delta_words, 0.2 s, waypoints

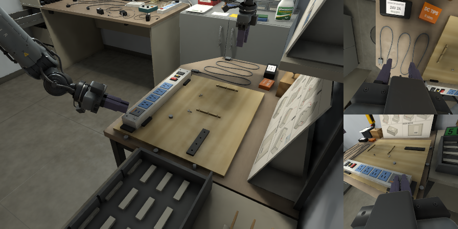R -169 447 599, 90 44 -1, -3 2 -100, 8. L 299 388 983, 0 100 0, -51 0 -86, 47. Base. Camera 531, -2 63 78, 100 3 0

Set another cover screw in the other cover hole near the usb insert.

R down 6 tipaway 0 close 8 L left 1 tipaway 0 B500500500
